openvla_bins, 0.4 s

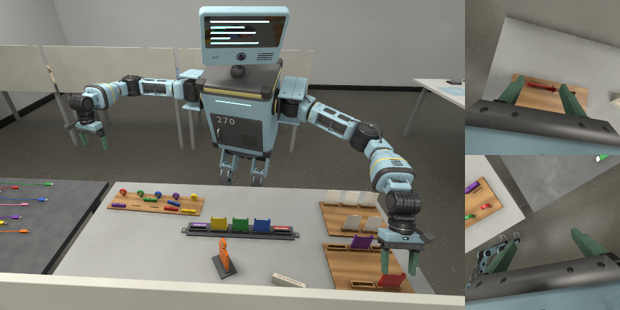R -654 -48 1187, -1 84 55, -95 -19 27, 110. L 505 350 757, -4 100 5, -100 -4 3, 70. Base. Camera 816, 1 -83 -55

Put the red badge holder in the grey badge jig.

128 128 128 128 128 128 255 128 145 139 128 128 128 163 128 128 128
